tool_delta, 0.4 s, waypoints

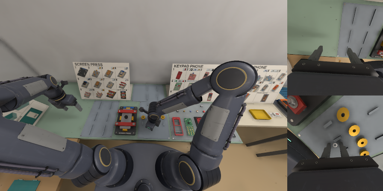R 58 653 244, 0 100 0, 50 0 87, 28. L -441 524 304, 0 100 -1, 100 0 -4, 82. Base. Camera 665, 0 79 62, 100 0 0

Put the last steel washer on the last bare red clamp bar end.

R500500500500500500484 L500500500 B500500500
